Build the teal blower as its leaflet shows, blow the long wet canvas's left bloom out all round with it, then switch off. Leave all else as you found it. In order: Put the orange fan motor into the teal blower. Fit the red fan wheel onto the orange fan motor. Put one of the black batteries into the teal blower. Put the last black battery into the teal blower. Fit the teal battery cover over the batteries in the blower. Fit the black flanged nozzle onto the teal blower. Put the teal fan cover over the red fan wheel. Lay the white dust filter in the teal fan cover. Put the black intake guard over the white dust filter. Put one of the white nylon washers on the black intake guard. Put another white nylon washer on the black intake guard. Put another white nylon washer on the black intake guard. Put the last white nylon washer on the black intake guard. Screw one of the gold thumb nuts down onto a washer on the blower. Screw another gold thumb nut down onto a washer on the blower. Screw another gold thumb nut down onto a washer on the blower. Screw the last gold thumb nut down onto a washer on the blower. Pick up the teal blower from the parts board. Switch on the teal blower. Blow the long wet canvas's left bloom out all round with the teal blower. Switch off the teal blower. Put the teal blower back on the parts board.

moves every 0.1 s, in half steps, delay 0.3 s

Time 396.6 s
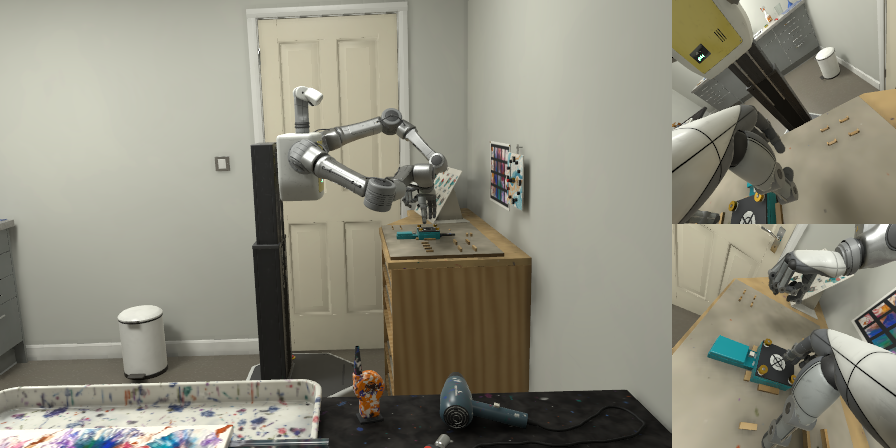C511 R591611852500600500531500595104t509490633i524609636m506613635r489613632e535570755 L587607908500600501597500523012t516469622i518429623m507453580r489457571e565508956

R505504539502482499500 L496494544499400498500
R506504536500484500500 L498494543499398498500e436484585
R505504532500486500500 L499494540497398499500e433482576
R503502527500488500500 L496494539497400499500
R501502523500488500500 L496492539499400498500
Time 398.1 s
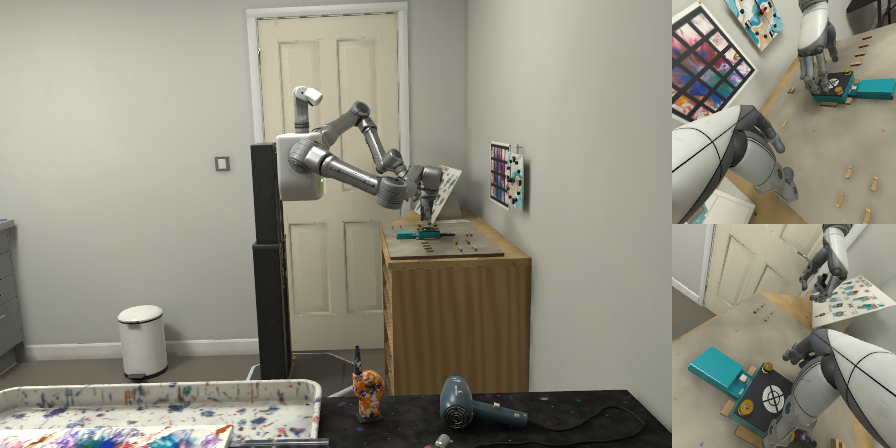C511 R595616871500600500502500600104t509490633i524609636m506613635r489613632e548571774 L587604934500600500420500559012t516469622i518429623m507453580r489457571e527498999

hold
R497498497 L496498495
R496498495
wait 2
R497502499
R497514499500502500500
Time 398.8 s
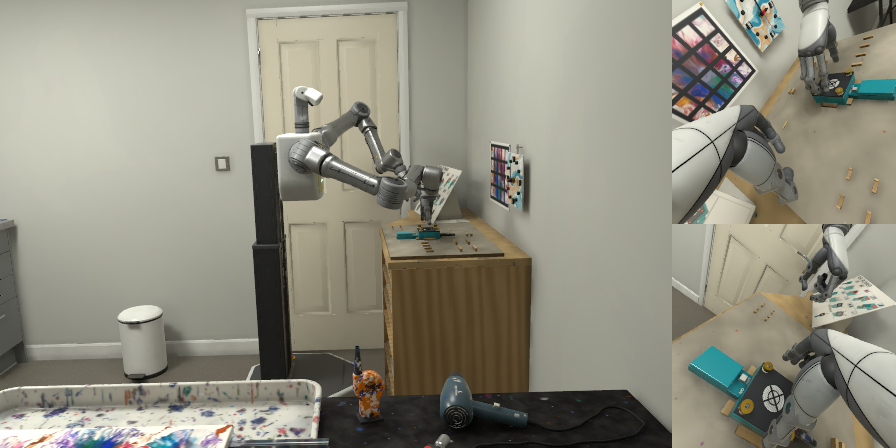C511 R595616871500600500502500600104t509490633i524609636m506613635r489613632e547571774 L586604934500600500419500559012t516469622i518429623m507453580r489457571e528498999

R497528499
R497532499500502500500
R499532498
R499528498
R497526499
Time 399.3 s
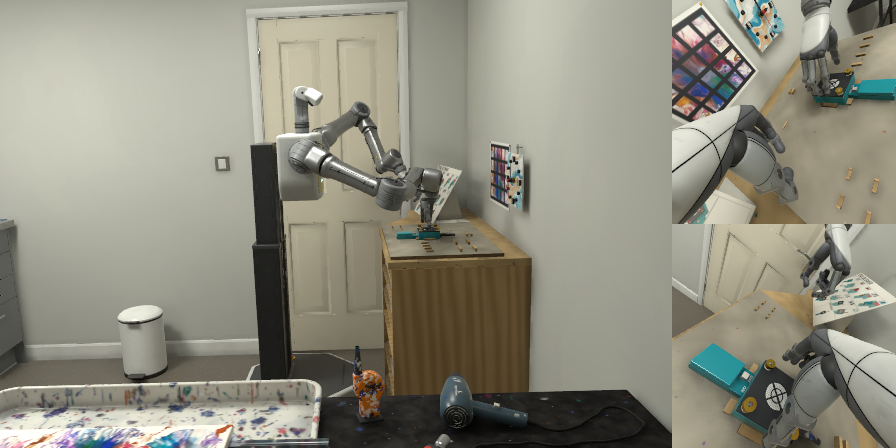C511 R595619871500600499503501600104t509490633i524609636m506613635r489613632e547573774 L586604934500600500419500559012t516469622i518429623m507453580r489457571e528498999

R497524499
R497520499
R497510499
Ri501503499
Ri501503499
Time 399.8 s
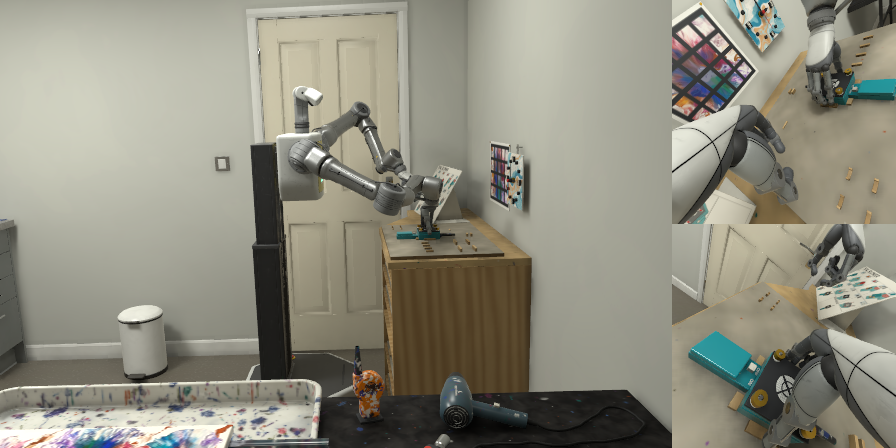C511 R595628871500600499503501600104t509490633i524609636m506613635r489613632e545577775 L586604934500600500419500559012t516469622i518429623m507453580r489457571e528498999

Ri501504499
Rt501505501i500502499m500498500r500499500
Rt501508501i500501500m500495500r500495500
hold
Rt501505500m500495500r500496500
Rt500499500m500495500r500496500
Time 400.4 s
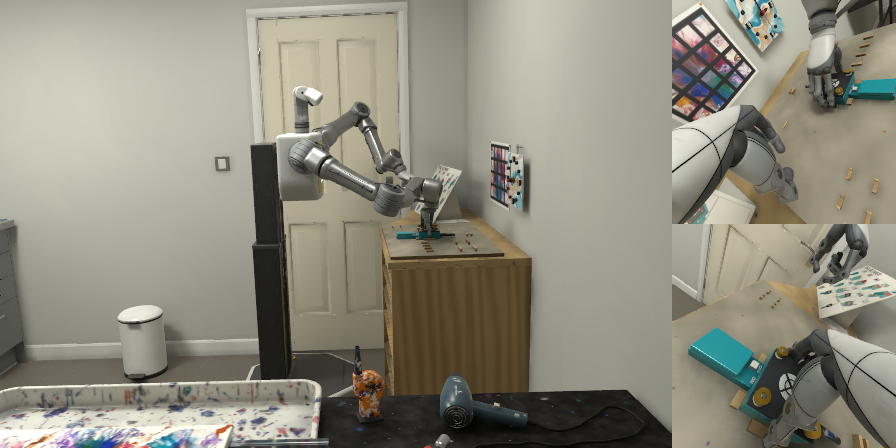C511 R595629871500600499503501600104t509491633i525613635m506613635r489613632e545578775 L587604934500600500419500559012t516469622i518429623m507453580r489457571e528498999

Rm500495500r500496500
Rm500495500r500496500
Rm500495500r500496500
Rt500501500i500498501m501500500r500498500
Rt500515502i499491503m500497500
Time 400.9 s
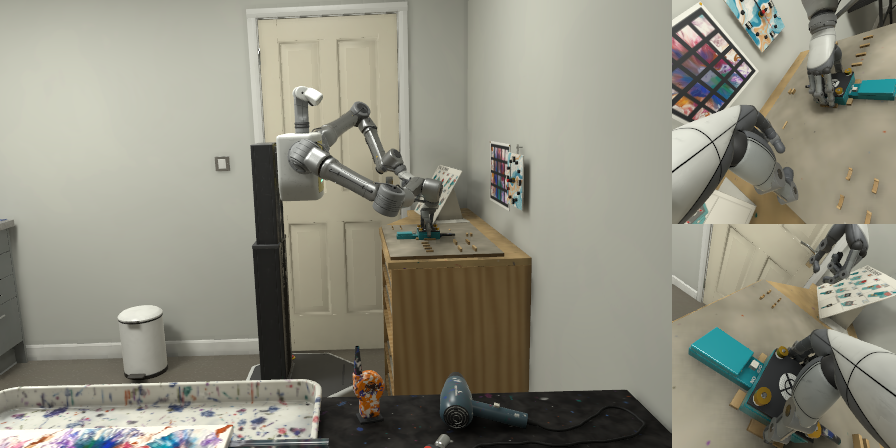C511 R595629871500600500503500600097t510496634i525613635m506604635r489605631e545578775 L587604934500600500419500559012t516469622i518429623m507453580r489457571e528498999

Rt501535501i499480504m500491500
Rt503554495i498470504m500484499r500492500
Rt503556492i499470502m500482498r500490501
Rt503556491i499471502m499481498
Rt503555491r500490500
